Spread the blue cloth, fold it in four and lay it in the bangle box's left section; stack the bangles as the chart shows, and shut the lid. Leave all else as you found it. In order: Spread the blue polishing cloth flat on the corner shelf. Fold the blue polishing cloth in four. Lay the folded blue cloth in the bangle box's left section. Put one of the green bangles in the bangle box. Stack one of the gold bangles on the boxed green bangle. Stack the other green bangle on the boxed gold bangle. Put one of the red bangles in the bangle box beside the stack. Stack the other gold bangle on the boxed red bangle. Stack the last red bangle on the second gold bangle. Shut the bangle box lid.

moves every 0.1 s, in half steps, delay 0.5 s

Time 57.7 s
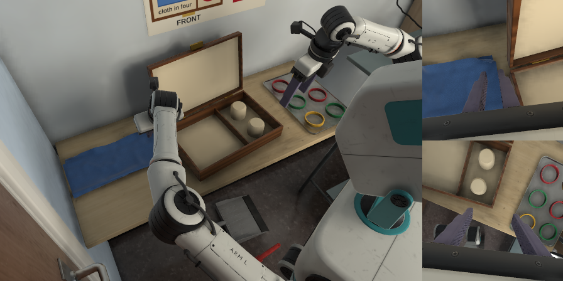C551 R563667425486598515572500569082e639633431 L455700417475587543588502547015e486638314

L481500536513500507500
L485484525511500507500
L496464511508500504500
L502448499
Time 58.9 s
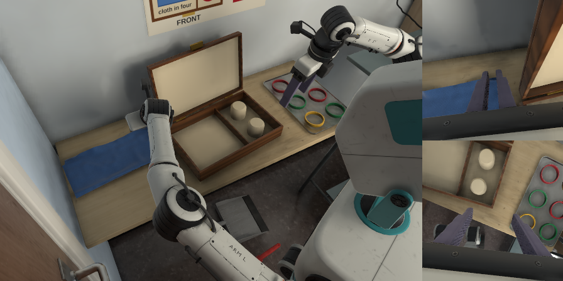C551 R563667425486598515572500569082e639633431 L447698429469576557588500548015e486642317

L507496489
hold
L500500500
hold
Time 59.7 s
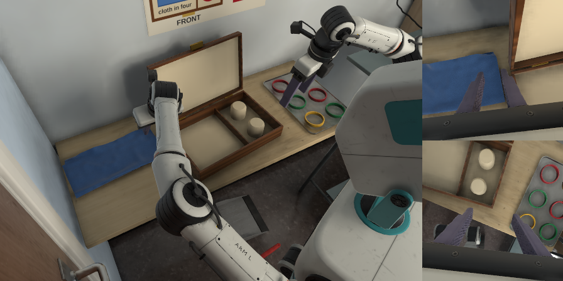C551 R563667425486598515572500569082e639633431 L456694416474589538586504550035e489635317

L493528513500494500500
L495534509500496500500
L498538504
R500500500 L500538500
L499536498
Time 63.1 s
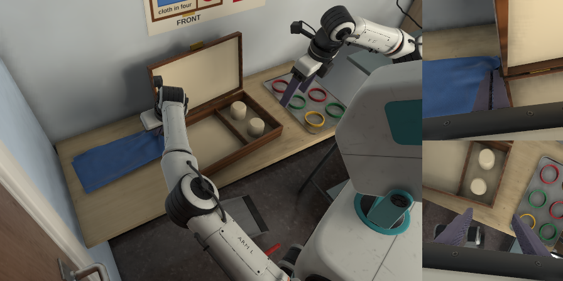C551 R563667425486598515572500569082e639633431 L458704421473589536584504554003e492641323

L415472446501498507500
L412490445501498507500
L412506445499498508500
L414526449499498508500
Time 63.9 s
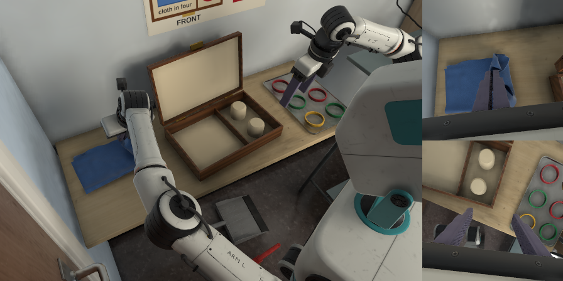C551 R563667425486598515572500569082e639633431 L431693405465587536583510555003e483638311

L463530476500498503526
L480516488
hold
hold
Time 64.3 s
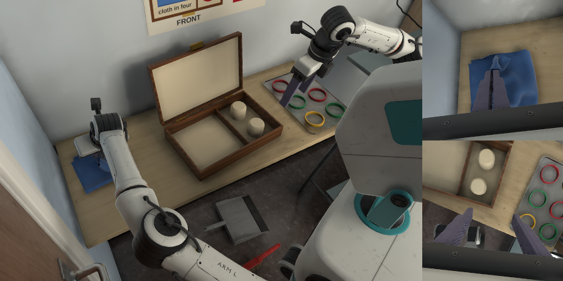C551 R563667425486598515572500569082e639633431 L414701394460585535581515557003e478643305

hold
hold
L499500498498500501500
L491498495492498506500
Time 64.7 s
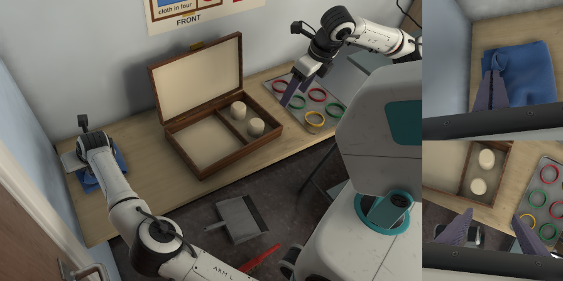C551 R563667425486598515572500569082e639633431 L405708388459584535580516557003e477647304

L481496490486494511500
L480496488480492516500
L484494487475490520500
L495476491480492516500
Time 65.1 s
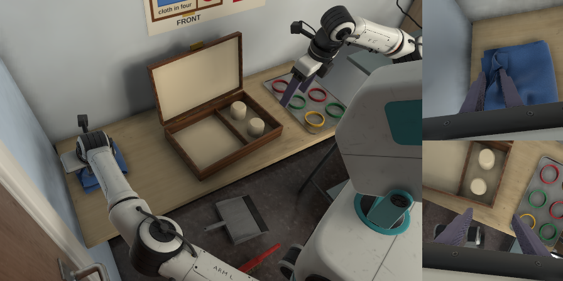C551 R563667425486598515572500569082e639633431 L405708388458584535580516557029e477647304

L504458492488496510500
L511450491
L519454498498500501503
L526472510503500495500
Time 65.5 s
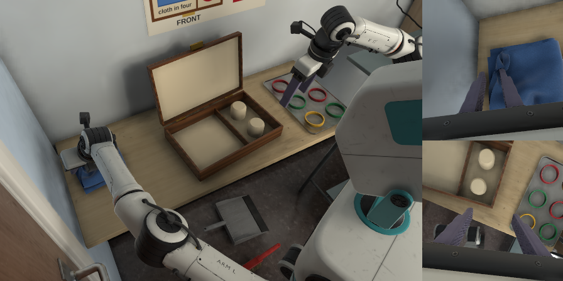C551 R563667425486598515572500569082e639633431 L402707387452584527577525558029e479647309

L535492523508502488500
L550502539512506483500
L565502548514508479500
L571500553515508477500
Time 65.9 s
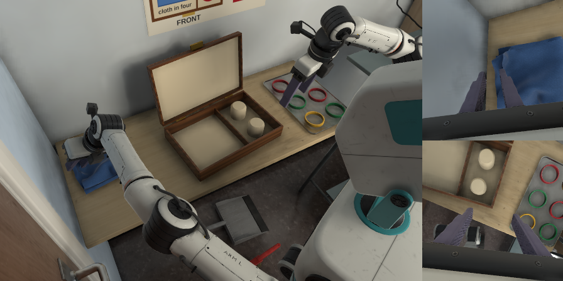C551 R563667425486598515572500569082e639633431 L402700385443581515572540557029e482643312

L567500551515506477500
L557502541513506481500
L542500530511504486500
L522500518
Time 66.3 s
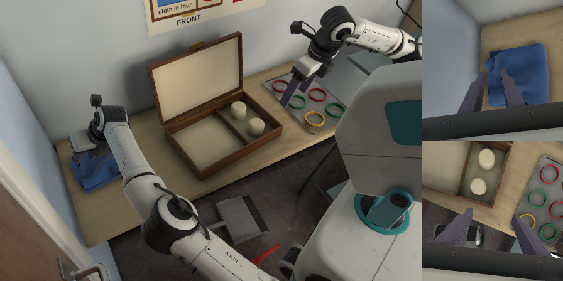C551 R563667425486598515572500569082e639633431 L410696389450584520575532558032e483640311

hold
hold
hold
L503520500500506500500
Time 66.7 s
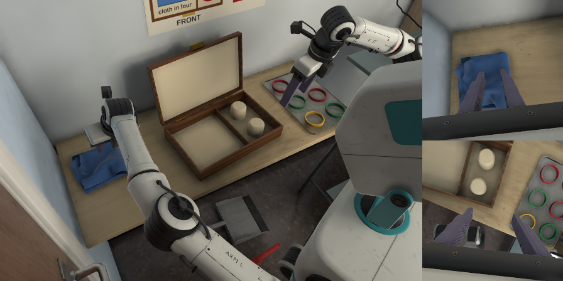C551 R563667425486598515572500569082e639633431 L424696400464588531582513556032e483640312

L506542501500510500500
L506552501500510500500
L504550502500510500500
L504542502
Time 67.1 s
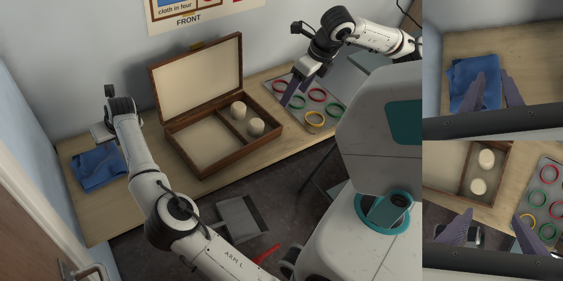C551 R563667425486598515572500569082e639633431 L427696402468588534582509556032e483641312

L503534500500502500491
L500518500
L499506498500500500483
L496504498
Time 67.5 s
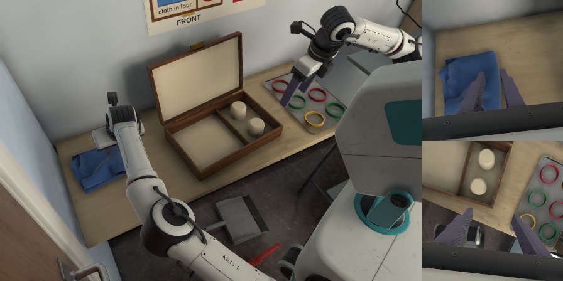C551 R563667425486598515572500569082e639633431 L428704402469588536585509551032e481643310

L495504497499500498492
L493506495
L491506495499500498495
L489506493500500500495
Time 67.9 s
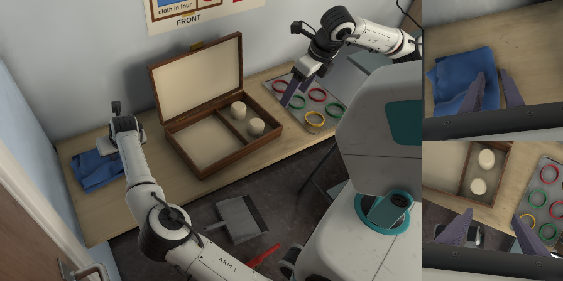C551 R563667425486598515572500569082e639633431 L429710403470588537587509549025e480646310

L492508494
L491508492
L491508495
hold
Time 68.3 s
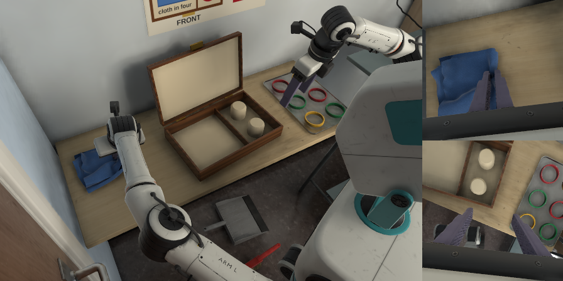C551 R563667425486598515572500569082e639633431 L428710402471588537587509548010e480647310

hold
L502498499
L504486502
L509470505
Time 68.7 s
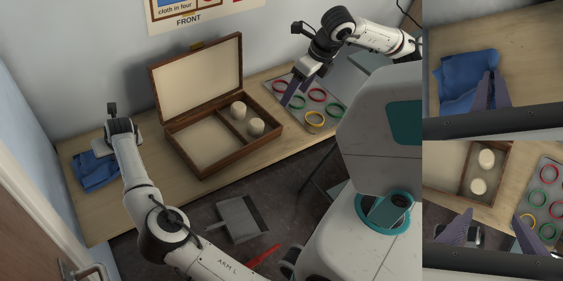C551 R563667425486598515572500569082e639633431 L426710401470588537587509548008e479647309

L513460507
L513462507
L509470505
L505482503
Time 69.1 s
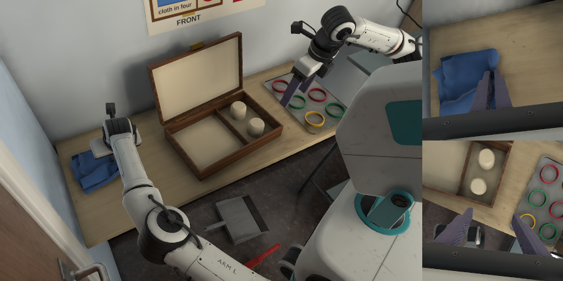C551 R563667425486598515572500569082e639633431 L426710401471588537587509548008e479647309

hold
hold
hold
L503476487500498500500
